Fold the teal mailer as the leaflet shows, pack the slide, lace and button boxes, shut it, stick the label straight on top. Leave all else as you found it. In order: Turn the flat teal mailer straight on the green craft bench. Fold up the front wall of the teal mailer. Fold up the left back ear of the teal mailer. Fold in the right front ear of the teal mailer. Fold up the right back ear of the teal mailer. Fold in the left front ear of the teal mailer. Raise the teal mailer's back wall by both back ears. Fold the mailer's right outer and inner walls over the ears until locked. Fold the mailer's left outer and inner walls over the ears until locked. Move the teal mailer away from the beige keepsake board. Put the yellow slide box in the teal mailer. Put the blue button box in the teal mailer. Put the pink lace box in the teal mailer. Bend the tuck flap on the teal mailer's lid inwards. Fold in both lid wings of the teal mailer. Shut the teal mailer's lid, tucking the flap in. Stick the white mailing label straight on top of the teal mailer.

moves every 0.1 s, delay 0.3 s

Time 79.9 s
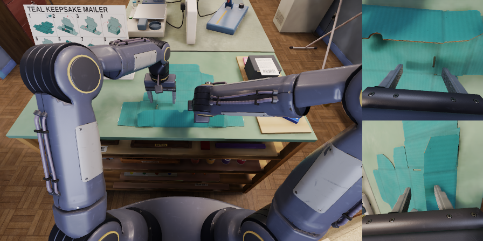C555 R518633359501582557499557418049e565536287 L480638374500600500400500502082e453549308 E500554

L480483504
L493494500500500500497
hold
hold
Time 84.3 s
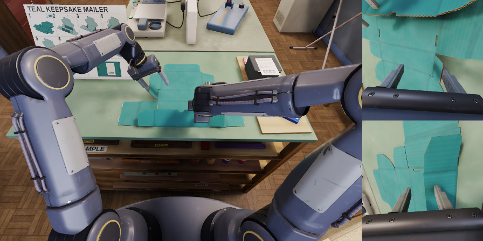C555 R518633360501582557499557418049e565536287 L477630385542591500409542500079e436554312 E500554

L525512499
L521517499
L515518499
L509516499
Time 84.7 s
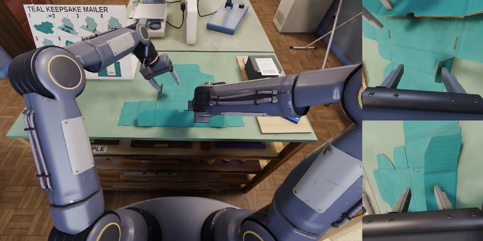C555 R518633360501582557499557418049e565537287 L490630385542591500409542500079e441555313 E500554

L504510499
hold
hold
hold
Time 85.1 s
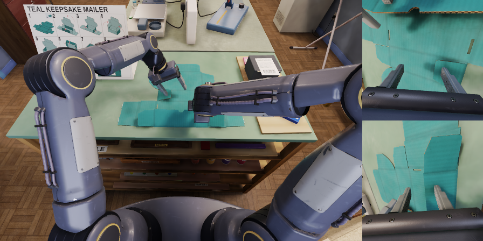C555 R518633360501582557499557418049e565537287 L495636385542591500409542500079e444557316 E500554

hold
L499497499
L491485499
L482473499500500501503
L477477495500500505500
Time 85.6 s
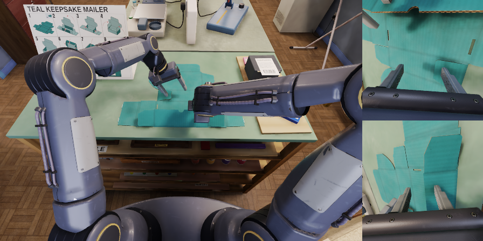C555 R518633360501582557499557418049e565537287 L495637385542591500409542500079e444557316 E500554

L479492490500500510505
L484503485500500514500
L488508483500500517504
L493514482500500518500
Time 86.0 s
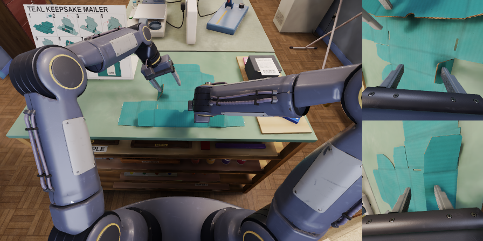C555 R518633360501582557499557418049e565537287 L489629384539592500408539500079e442554313 E500554

L496519481500500519500
L500524483500500516500
L503525488500500511500
L502524493500500507500
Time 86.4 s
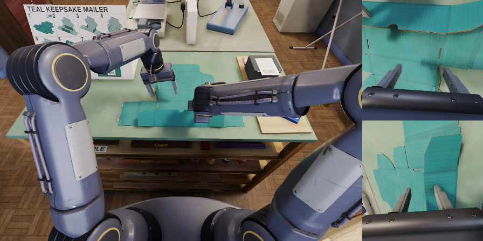C555 R518633360501582557499557418049e565537287 L484634377514599500401514499088e447549309 E500554

L501518497
L500511499
L500506499500500500503
L500506499500500500503
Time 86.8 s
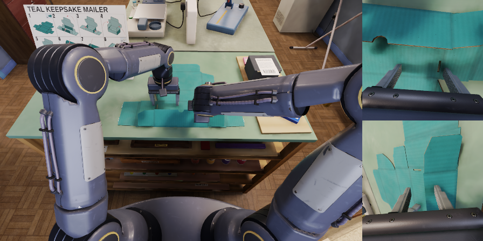C555 R518633360501582557499557418049e565537287 L484644373499600499400499499088e455550309 E500554

L500506499500500500503
hold
hold
hold
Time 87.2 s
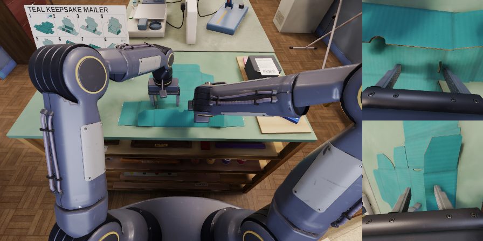C555 R518633360501582557499557418049e565537288 L484644373500600500400500499091e455550310 E500554

R500491491495499500500
R501479482490498500507
R507476474486499500500
R512481471484499500512
R515485468483500500500
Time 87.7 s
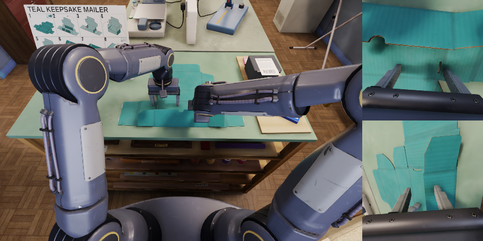C555 R518632358501584555499555416049e566536286 L484644373500600500400500499091e455550309 E500554

R517488466483500500519
R522494461482500500500
R527499458483499500512
R531502455483500500500
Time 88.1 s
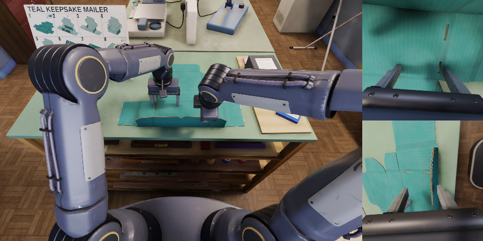C555 R523624348500593536500536407061e573535278 L484644373500600500400500499091e455550309 E500554

R530505457484500500504
R523517467488500500500
R514530479492500500500
R506541490
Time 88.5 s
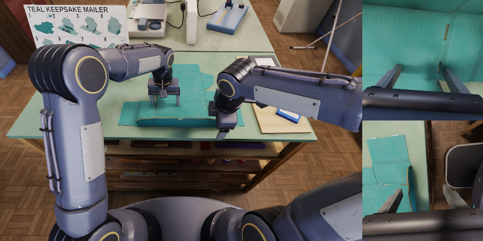C555 R534623331500599512500512401086e579534268 L484644373500600500400500499091e455550309 E500554

R502543499
R504529513
R506511525
R501500532
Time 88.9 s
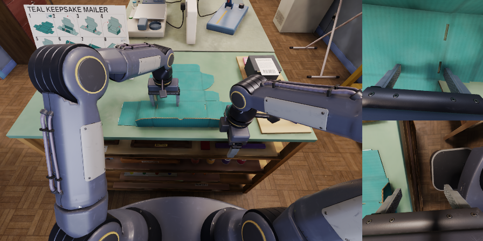C555 R540634322500600500500500400090e580535268 L484644373500600500400500499091e455550309 E500554

R493499532
R484499528
R476499523
R470496516
